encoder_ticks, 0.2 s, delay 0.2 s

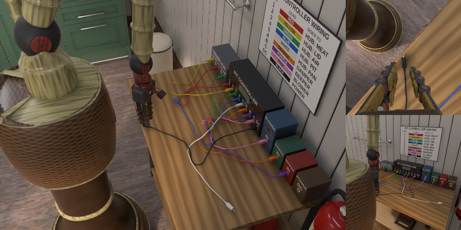R joints -8 23 55 110 -1 -8 -125, 330 46 57, 0 0 -100, 72 69 0, 28. Torso joints 409. Base. Camera 160 -952 1088, 19 68 -71, 96 -29 -3
1952,2310,2674,3298,2036,1956,631,28,409,0,0,2048

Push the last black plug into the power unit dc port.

1953,2341,2649,3309,2033,1940,635,28,409,0,0,2048
